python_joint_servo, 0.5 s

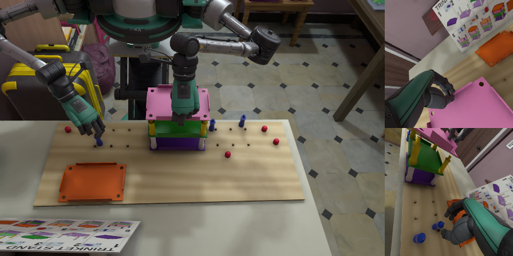R joints 89 64 -87 122 -102 51 -171, 461 -122 96, 0 -1 -100, 63 78 -1, 28, tips 15 25 124, 24 68 125, 6 68 125, -10 40 66, -22 39 59. L joints 85 49 -60 114 67 -100 59, 489 158 207, -22 -1 -98, -97 -4 22, 0, tips 15 -42 124, 25 -54 125, 7 -54 125, -10 -43 56, -22 -41 51. Torso joints 219. Camera 1029 158 862, -60 5 -80, 2 100 5
right.servo_j([1.548, 1.121, -1.511, 2.127, -1.788, 0.893, -2.989])
right.gripper.move(0.028)
right.move_thumb(0.015, 0.025, 0.124)
right.move_index(0.024, 0.068, 0.125)
right.move_middle(0.006, 0.068, 0.125)
right.move_ring(-0.010, 0.040, 0.066)
right.move_little(-0.022, 0.039, 0.059)
left.servo_j([1.488, 0.863, -1.045, 1.993, 1.178, -1.745, 1.026])
left.gripper.move(0.000)
left.move_thumb(0.015, -0.042, 0.124)
left.move_index(0.025, -0.054, 0.125)
left.move_middle(0.007, -0.054, 0.125)
left.move_ring(-0.010, -0.043, 0.056)
left.move_little(-0.022, -0.041, 0.051)
torso.move(0.219)

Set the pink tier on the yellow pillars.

right.move_little(-0.022, 0.039, 0.060)
left.servo_j([1.457, 0.888, -1.059, 2.042, 1.121, -1.706, 1.047])
left.gripper.move(0.001)
left.move_thumb(0.019, -0.068, 0.112)
left.move_index(0.021, -0.043, 0.121)
left.move_middle(0.005, -0.042, 0.118)
left.move_ring(-0.010, -0.043, 0.055)
left.move_little(-0.021, -0.041, 0.051)
